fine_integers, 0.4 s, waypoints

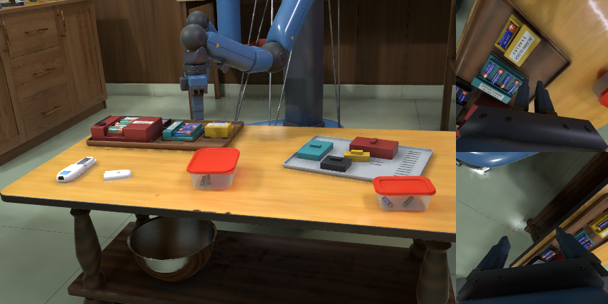R 387 -79 103, 25 11 -96, 11 98 14, 94. L 595 180 92, 3 -1 -100, 52 85 1, 16. Base. Camera 1471 1277 505, -62 -70 -36, -73 68 -6
38739,-7903,10263,1848,28884,1840,9400,59456,17979,9188,8374,29943,6,1602,0,0,0

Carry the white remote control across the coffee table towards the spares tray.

38740,-7919,10254,1849,28882,1851,9400,59456,17960,9189,8374,29944,20,1602,2222,-4457,2520
